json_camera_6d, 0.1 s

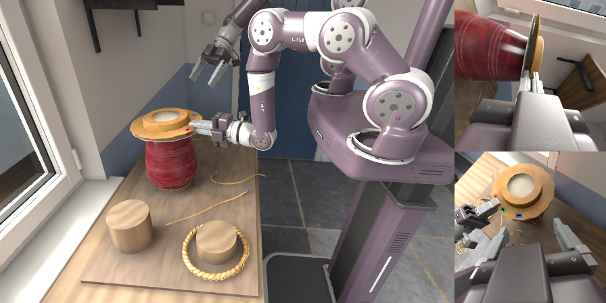R -87 -251 885, -49 87 -1, -69 -39 61, 94. L -102 -81 789, -93 -17 33, -3 -85 -53, 7. Base. Camera 616, 2 -85 -53
{"right": {"position": [-0.087, -0.251, 0.885], "rotation": [-0.526, -0.306, -0.794, -0.692, -0.389, 0.608], "gripper": 0.094}, "left": {"position": [-0.102, -0.081, 0.789], "rotation": [-0.369, 0.497, -0.785, -0.027, -0.850, -0.525], "gripper": 0.007}, "base": [0.000, 0.000, 0.000]}

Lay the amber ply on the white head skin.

{"right": {"position": [-0.087, -0.251, 0.885], "rotation": [-0.526, -0.305, -0.794, -0.692, -0.390, 0.608], "gripper": 0.094}, "left": {"position": [-0.088, -0.079, 0.784], "rotation": [-0.369, 0.497, -0.785, -0.027, -0.850, -0.526], "gripper": 0.008}, "base": [0.000, 0.000, 0.000]}
